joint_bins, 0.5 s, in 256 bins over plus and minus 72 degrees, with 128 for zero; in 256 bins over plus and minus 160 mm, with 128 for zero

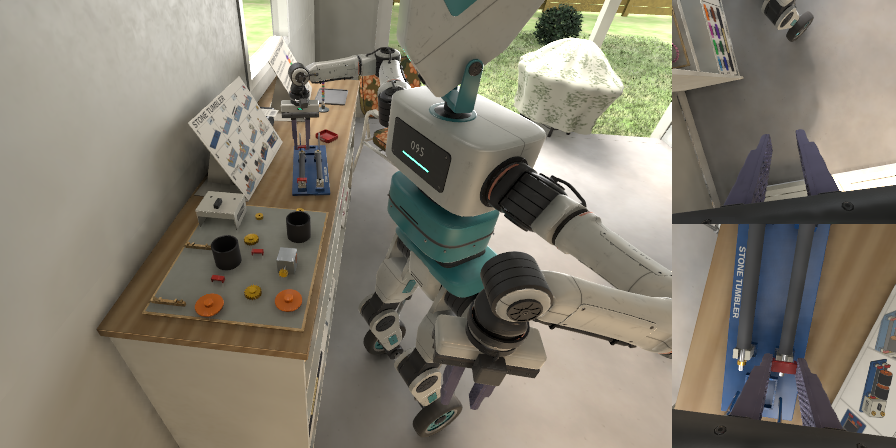R joints 81 121 -85 111 -86 86 -79, 198 -589 80, 0 0 -100, 93 -36 0, 31. L joints 125 88 -106 115 -81 106 -96, 339 430 178, 0 0 -100, -82 57 0, 32. Torso joints 371. Base. Camera 643 587 750, -35 -68 -64, -90 44 2

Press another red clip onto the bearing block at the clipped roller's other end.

128 128 127 128 128 127 129 42 128 128 128 128 128 128 128 65 128 128 128 128
